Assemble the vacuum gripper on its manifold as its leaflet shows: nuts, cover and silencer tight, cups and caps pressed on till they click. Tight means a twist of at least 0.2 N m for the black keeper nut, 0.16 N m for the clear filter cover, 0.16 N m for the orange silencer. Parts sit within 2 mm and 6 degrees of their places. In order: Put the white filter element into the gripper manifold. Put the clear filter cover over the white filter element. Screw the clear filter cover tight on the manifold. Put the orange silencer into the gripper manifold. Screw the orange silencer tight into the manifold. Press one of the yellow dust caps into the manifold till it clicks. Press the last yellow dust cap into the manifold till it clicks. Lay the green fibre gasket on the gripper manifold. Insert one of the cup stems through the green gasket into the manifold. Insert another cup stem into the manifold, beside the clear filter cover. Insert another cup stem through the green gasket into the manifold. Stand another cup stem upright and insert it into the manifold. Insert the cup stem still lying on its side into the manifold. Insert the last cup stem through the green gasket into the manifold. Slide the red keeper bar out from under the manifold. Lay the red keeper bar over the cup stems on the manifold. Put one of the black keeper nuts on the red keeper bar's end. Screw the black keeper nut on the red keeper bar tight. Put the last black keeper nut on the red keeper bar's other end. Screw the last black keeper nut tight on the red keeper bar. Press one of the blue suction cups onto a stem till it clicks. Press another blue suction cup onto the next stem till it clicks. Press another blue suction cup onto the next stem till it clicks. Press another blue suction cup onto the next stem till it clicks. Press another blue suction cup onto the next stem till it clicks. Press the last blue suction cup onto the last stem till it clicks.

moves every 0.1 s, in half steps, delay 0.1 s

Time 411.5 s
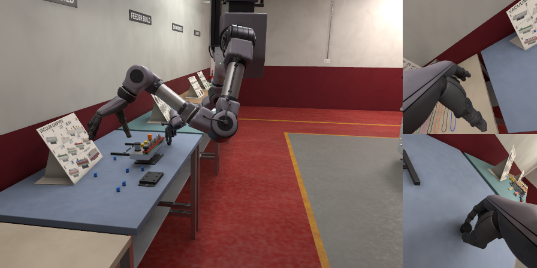C514 R447648789500600500465500594010t514529624i522563625m505544572r489540564l473538557e522563733 L424570526500600500600500509096t515512623i526395624m505394625r484394622l460398603e518563530

R499494499500498500500m500500497l500500498
R499488496500494500500m500500497r500500497l500500498
R498476483500482500500m500500497r500501497l500501498
R494460464500464500500
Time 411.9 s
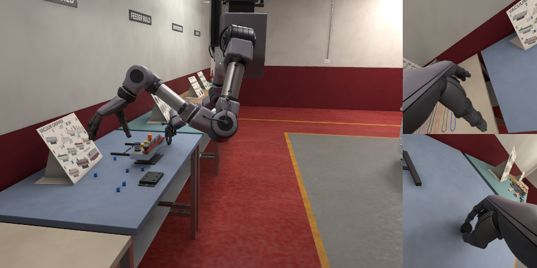C514 R447647788500600500463500593009t513529624i522563625m505544568r489540560l473538555e523562734 L424570526500600500600500509096t515512623i526395624m505394625r484394622l460398603e518563530

R489446442500442500500m500500497r500501498l500501498
R485438423500424500500
R481432408497410500500m500500497r500501498l500501498
R481430402497402500500
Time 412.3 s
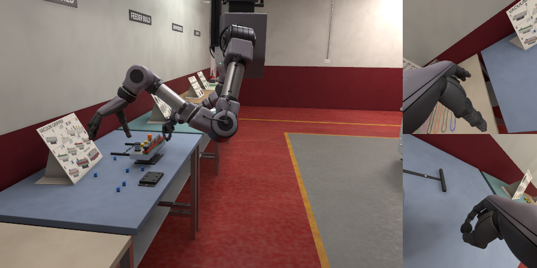C514 R445639780500600501438499579009t513529624i522563625m505544565r488541558l473539553e535556740 L424570526500600500600500509096t515512623i526395624m505394625r484394622l460398603e518563530

R481432405497404500500
R481436405497406500500t505516495m500501499r500501499
R482448418497418500500
R486464436499436501500
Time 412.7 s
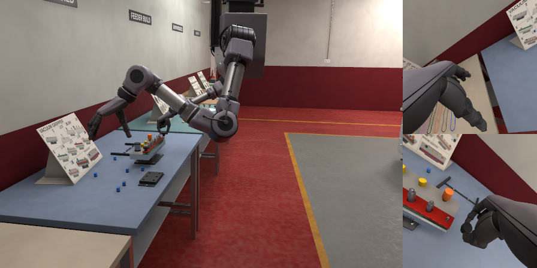C514 R441623758500600501401500515009t514529624i522563625m505544563r488542556l472540551e540543752 L424570526500600500600500509096t515512623i526395624m505394625r484394622l460398603e518563530

R491484459499460501500
R496500479497480500500
R497506491499492499500
hold
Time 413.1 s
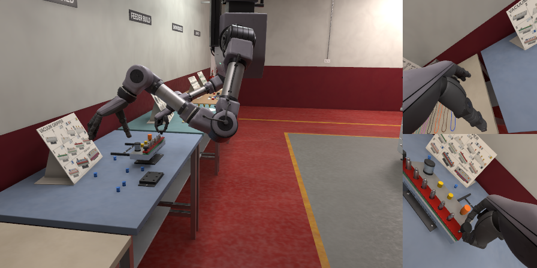C514 R439619748500600500401500483010t515529624i522563625m505545562r488543555l472540551e538538756 L424570526500600500600500509096t515512623i526395624m505394625r484394622l460398603e518563530

hold
hold
R501500501496494501500
R501500501493488504500
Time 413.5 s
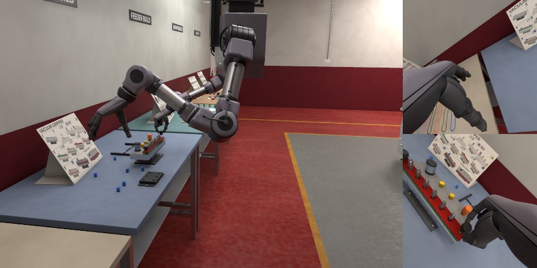C514 R439620748500600500402500482010t515529624i522563625m505545562r488543555l472540551e537539756 L424570526500600500600500509096t515512623i526395624m505394625r484394622l460398603e518563530

R501500504491480505500
R500500503488474508500
R498498504490476507500
R497498503493484507500
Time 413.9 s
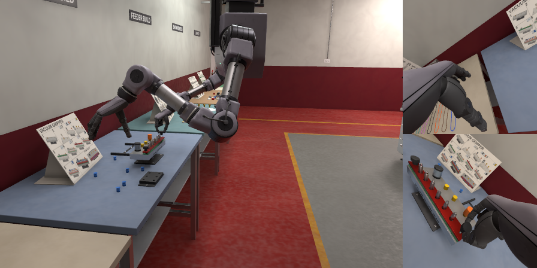C514 R439620748497600494405495470010t515529624i522563625m505545562r488543555l472540551e535534759 L424570526500600500600500509096t515512623i526395624m505394625r484394622l460398603e518563530

hold
hold
R500498500499498499500
hold
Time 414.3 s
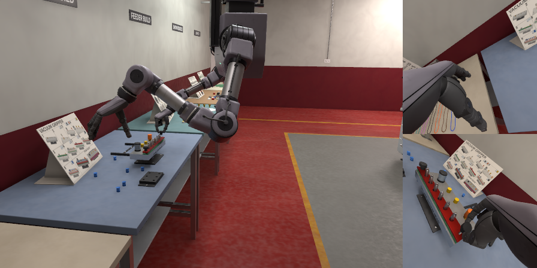C514 R439620748494599491408491463010t515529624i522563625m505545562r488543555l472540551e533531761 L424570526500600500600500509096t515512623i526395624m505394625r484394622l460398603e518563530

hold
R501502499
R501506499
R500508500
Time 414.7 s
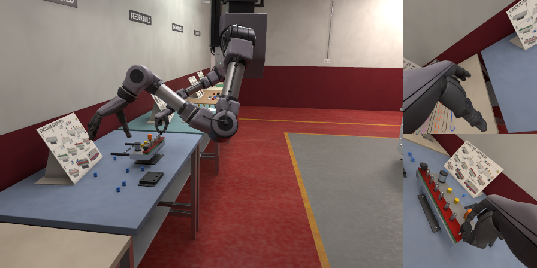C514 R439620748495599490408491462010t515529624i522563625m505545562r488543555l472540551e532531761 L424570526500600500600500509096t515512623i526395624m505394625r484394622l460398603e518563530

R500510500
R500508500
R500508500
R500510500
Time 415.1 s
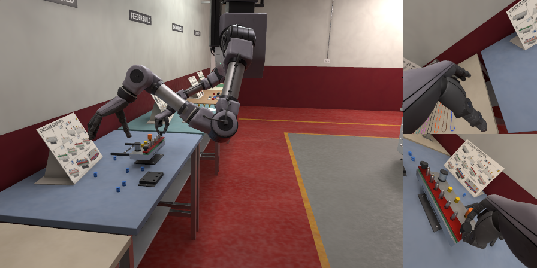C514 R439621748495599490408491462010t515529624i522563625m505545562r488543555l472540551e532533760 L424570526500600500600500509096t515512623i526395624m505394625r484394622l460398603e518563530

R501500499
Rt503516496
hold
hold
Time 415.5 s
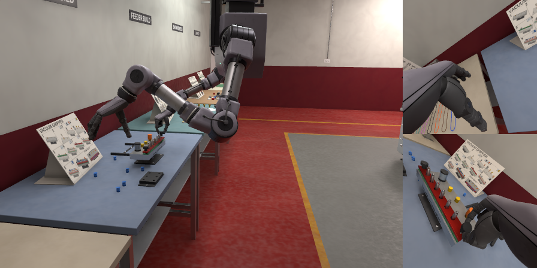C514 R439621748495599490408491462010t515529624i522563625m505545562r488543555l472540551e532533760 L424570526500600500600500509096t515512623i526395624m505394625r484394622l460398603e518563530

hold
hold
hold
R500504500
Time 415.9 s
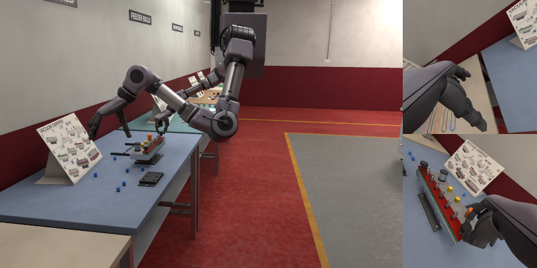C514 R439621748495599490408491462010t515529624i522563625m505545562r488543555l472540551e532533760 L424570526500600500600500509096t515512623i526395624m505394625r484394622l460398603e518563530

R500508500
R499512499
R499510499
hold
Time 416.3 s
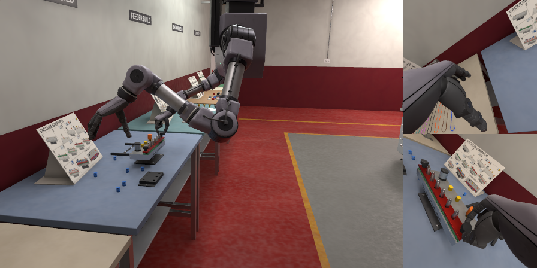C514 R439623748495599490408491462010t515529624i522563625m505545562r488543555l472540551e533535759 L424570526500600500600500509096t515512623i526395624m505394625r484394622l460398603e517563530

R500500500
hold
hold
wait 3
R501502501500524500500t503518494i499482493
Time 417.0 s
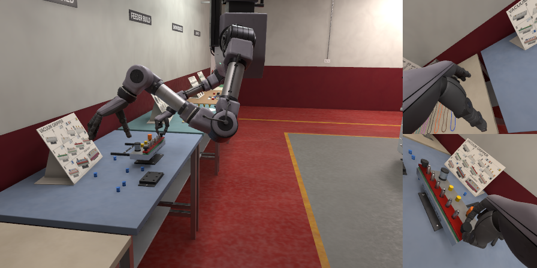C514 R439623748495599490408492462010t515529624i522563625m505545562r488543555l472540551e533535758 L424570526500600500600500509096t515512623i526395624m505394625r484394622l460398603e518563530

R501502501500546500500t503520493i498480492
R503500500501558501500
R503500500501560501500
R503500500500560503500
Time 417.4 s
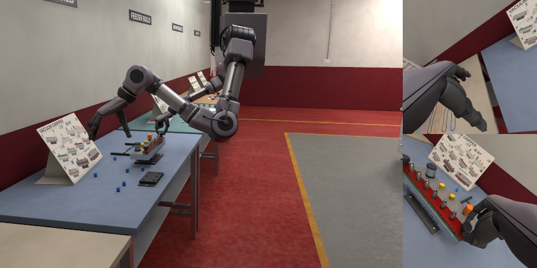C514 R439623748494599492401493487009t514530623i522563625m505545562r488543555l472540551e539540754 L424570526500600500600500509096t515512623i526395624m505394625r484394622l460398603e518563530

R503500500500564503500t504519494
R503502500501580501500
R503502500501600501500
R503500497501612501500
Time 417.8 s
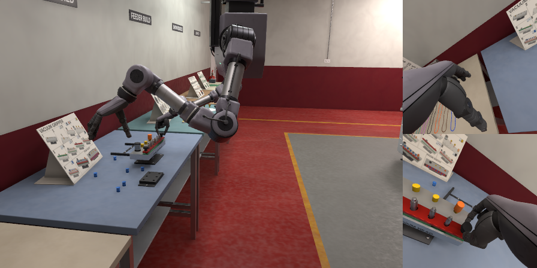C514 R440623748491599495404492526009t514530623i522563625m505545562r488543555l472540551e545551743 L424570526500600500600500509096t515512623i526395624m505394625r484394622l460398603e518563530

R503500497501616501500
R501502499503614500500
R502502496501616499500
R500502497500612497500
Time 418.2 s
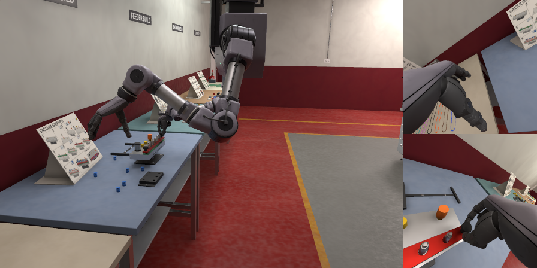C514 R440623748489599504460492591009t514530624i522563625m505545562r488543555l472540551e537569721 L424570525500600500600500509096t515512623i526395624m505394625r484394622l460398603e518564530

R500502497500610497500t504515496i499485495
R500500497502596496500t501505499i499495499
R500500497502574496500t501500500i500501500
R501502499500540497500t500499500
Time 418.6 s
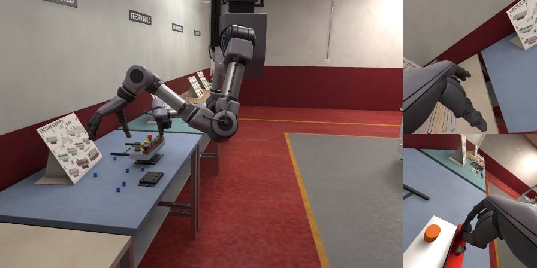C514 R440623747495599510534492594010t513529624i522563626m505545562r488543555l472540551e515574708 L423570526500600500600500509096t515512623i526395624m505394625r484394622l460398603e518564530

Ri500501500
R501502501501502499500t500499500
Rt500498500i500502500
R500500500
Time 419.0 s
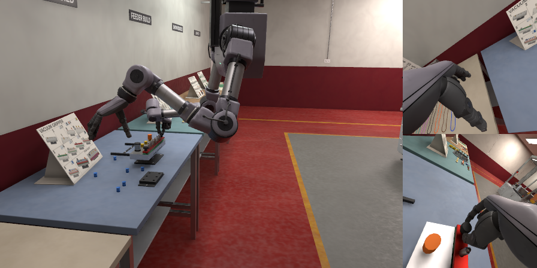C514 R441623747498599511550491586013t513527624i522565626m505545562r488543555l472540551e509573706 L424570526500600500600500509096t515512623i526395624m505394625r484394622l460398603e518563530

R500500500500498500500
R501500501497488500500t501499500m500500502r500499502l500499501
R500500503493476498500i500501500m500499506r500499505l500499504
R500498506489458497500m500498507r500497506l501498505
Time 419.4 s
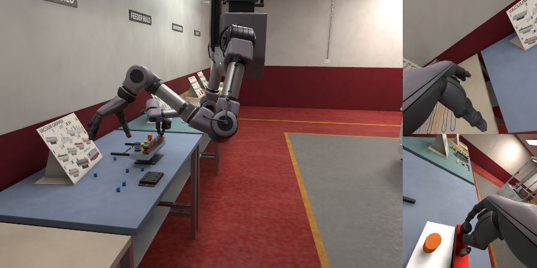C514 R440623747498599511547492588015t513526624i522567626m505545563r488543556l472540551e510574707 L423570526500600500600500509096t515512623i526395624m505394625r484394622l460398603e518563530

R498498504487446495500m500499507r500498506l500498505
R500498503487450495500t501499501m500500506r500499505l500499504
R500498503492460497500r500500504l500500503
R497498503496458498500
